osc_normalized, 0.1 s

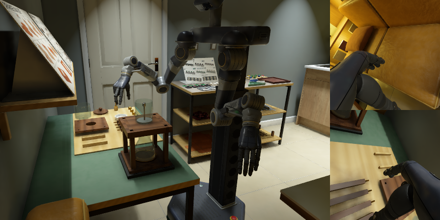R 468 -237 172, 1 0 -100, 74 67 1, 96, tips 15 -9 124, 24 100 126, 7 103 125, -10 40 66, -21 39 60. L 223 481 86, 0 0 -100, -70 -72 0, 96, tips 15 12 123, 21 -106 124, 4 -106 125, -13 -107 122, -28 -104 102. Base. Camera 810 1046 547, -41 -86 -32, -90 43 0

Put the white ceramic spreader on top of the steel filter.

[-0.012, -0.130, -0.072, -0.001, 0.011, -0.024, -0.99, 0.000, 0.000, 0.000, 0.000, 0.000, 0.000, 0.000, 0.000, 0.000, 0.000, 0.000, 0.000, 0.000, 0.000, 0.000, 0.000, 0.000, 0.000, 0.000, 0.000, 0.000, -1.00, 0.000, 0.000, 0.000, 0.000, 0.000, 0.000, 0.000, 0.000, 0.000, 0.000, 0.000, 0.000, 0.000, 0.000, 0.000, 0.000, 0.000, 0.000]
